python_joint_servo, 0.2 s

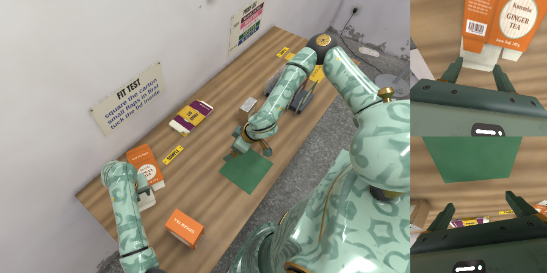R joints 112 31 -120 127 -140 75 -107, 434 -107 81, 37 7 -93, -18 98 0, 110. L joints 64 32 -48 78 100 -124 -128, 576 259 54, 6 -3 -100, -39 -92 1, 66. Torso joints 317. Base. Camera 218 313 847, 36 -42 -83, -77 -64 0
right.servo_j([1.952, 0.547, -2.101, 2.220, -2.440, 1.315, -1.864])
right.gripper.move(0.110)
left.servo_j([1.119, 0.567, -0.836, 1.366, 1.751, -2.167, -2.240])
left.gripper.move(0.066)
torso.move(0.317)
base.move(0.000, 0.000, 0.000)

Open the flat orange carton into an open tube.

right.servo_j([1.951, 0.547, -2.101, 2.220, -2.440, 1.314, -1.864])
left.servo_j([1.050, 0.564, -0.828, 1.369, 1.655, -2.082, -2.296])
